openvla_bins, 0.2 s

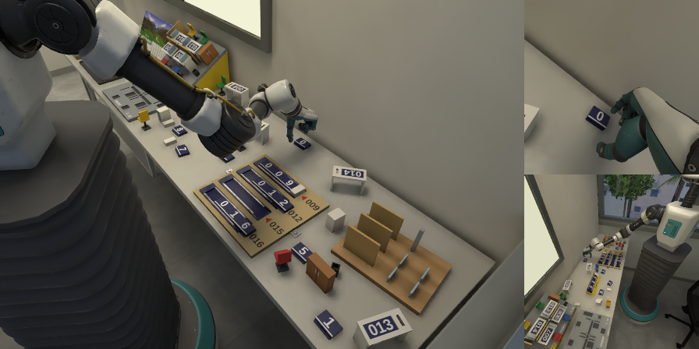R 124 -137 1165, 1 73 68, 74 -46 49, 37, tips 15 11 124, 15 83 126, 6 43 74, -10 40 66, -22 39 60. Base. Camera 754, -1 -74 -68

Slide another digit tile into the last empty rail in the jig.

133 138 136 128 132 130 100 128 128 128 128 128 128 128 128 128 128 128 128 128 128 128 128 128 128
